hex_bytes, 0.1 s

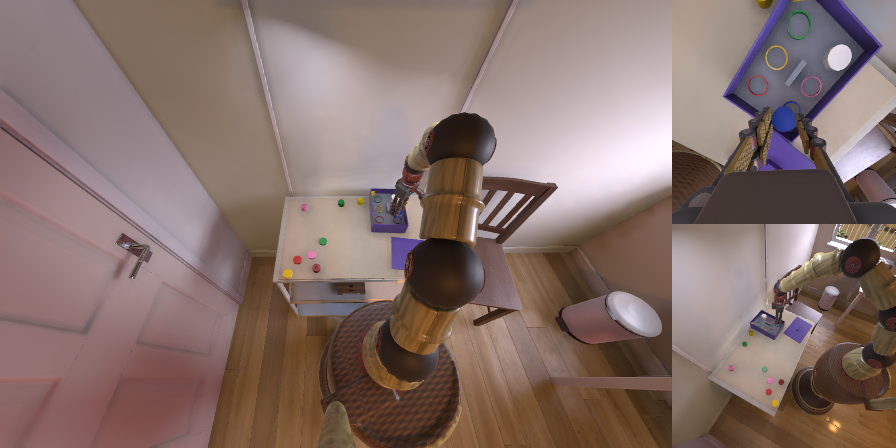R 287 819 635, -1 100 -1, 79 1 62, 38. Base. Camera 951, 0 83 56, 100 0 0

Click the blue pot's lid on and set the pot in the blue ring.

7E882F8758057F77F6C71800800800
